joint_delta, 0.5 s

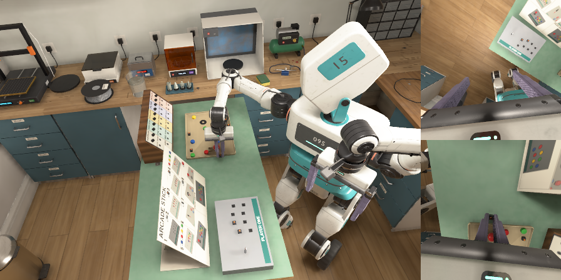R joints 86 94 -80 131 -86 95 -9, 300 -390 900, 0 -1 -100, 72 -70 1, 13. L joints 157 23 -128 77 -33 104 -141, 404 176 1224, 0 0 -100, 0 -100 0, 128. Torso joints 306. Base. Camera 924 288 1951, -45 -53 -72, -71 70 -7

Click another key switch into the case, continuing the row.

R522251479427488508655487 L500500500498501502499500 T499 B500500500
